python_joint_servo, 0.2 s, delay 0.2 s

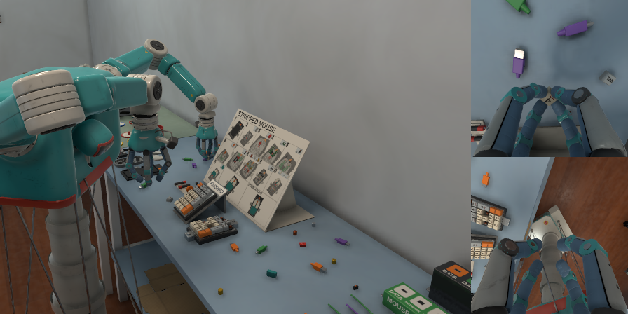R joints 105 66 -83 129 -71 81 69, 336 -185 262, 1 -1 -100, -97 -24 0, 29, tips 0 -21 123, 22 0 123, 0 21 123, -21 0 123. L joints 64 97 -94 110 -90 54 106, 348 500 54, 1 0 -100, 18 98 0, 12, tips 0 12 124, 13 0 123, 0 -13 124, -13 0 124. Torso joints 437. Base. Camera 660 -1132 702, -11 92 -37, 99 12 1
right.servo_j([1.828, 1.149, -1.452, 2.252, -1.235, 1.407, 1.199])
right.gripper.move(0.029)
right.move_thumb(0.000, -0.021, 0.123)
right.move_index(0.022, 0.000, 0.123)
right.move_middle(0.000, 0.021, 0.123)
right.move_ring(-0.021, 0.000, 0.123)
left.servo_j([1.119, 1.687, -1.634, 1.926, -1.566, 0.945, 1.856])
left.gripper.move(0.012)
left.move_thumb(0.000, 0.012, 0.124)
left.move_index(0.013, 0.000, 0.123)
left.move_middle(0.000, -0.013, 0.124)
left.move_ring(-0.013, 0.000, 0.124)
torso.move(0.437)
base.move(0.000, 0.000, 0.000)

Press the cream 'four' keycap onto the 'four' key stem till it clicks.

right.move_index(0.021, 0.000, 0.123)
right.move_middle(0.000, 0.022, 0.123)
left.servo_j([1.239, 1.770, -1.512, 2.147, -1.520, 1.146, 1.349])
left.gripper.move(0.000)
left.move_thumb(0.000, 0.004, 0.120)
left.move_index(0.005, 0.000, 0.119)
left.move_middle(0.000, -0.002, 0.119)
left.move_ring(-0.003, 0.000, 0.119)
